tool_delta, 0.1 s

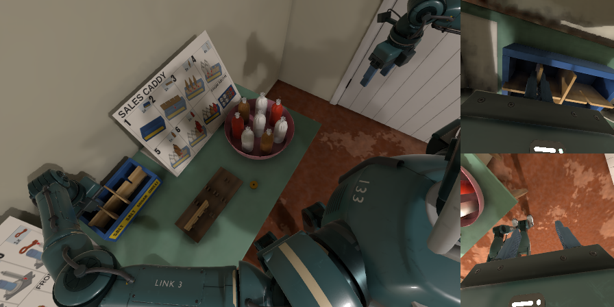R 410 531 513, -1 100 1, 87 0 49, 70. L -446 693 170, 0 100 1, 54 -1 84, 4. Base. Camera 762, -5 89 45, 100 5 0

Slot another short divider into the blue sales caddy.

R500500500 L500500501500500500521
